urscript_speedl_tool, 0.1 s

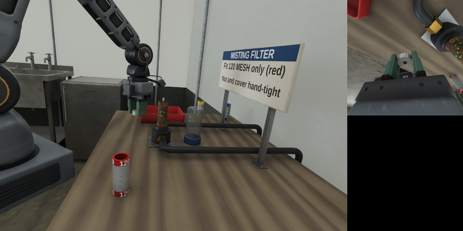R -114 178 648, 0 100 0, 79 0 -61, 31. Base. Camera 264, 2 28 96, 100 -8 0

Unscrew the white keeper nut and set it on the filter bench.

speedl(in_tool([-0.001, 0.000, 0.152, 0.01, -0.01, 1.83]), a=5)
rq_move(199)
set_base([0.000, 0.000, 0.00])
